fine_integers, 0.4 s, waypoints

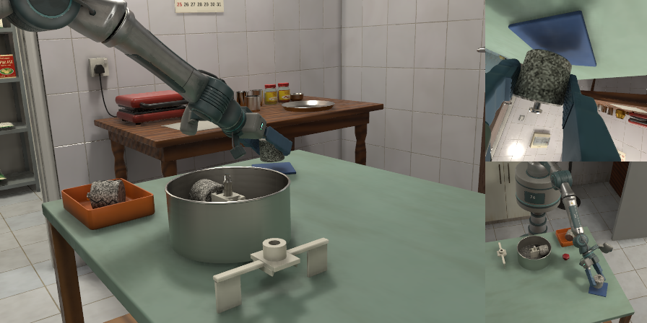R 802 511 836, 54 61 -58, -77 64 -4, 62. Camera 577 -661 1101, 14 96 -24, 99 -16 -5
80186,51092,83636,-9614,20135,4475,6191

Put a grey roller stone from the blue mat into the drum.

76668,38922,88952,-12923,20200,-518,4277
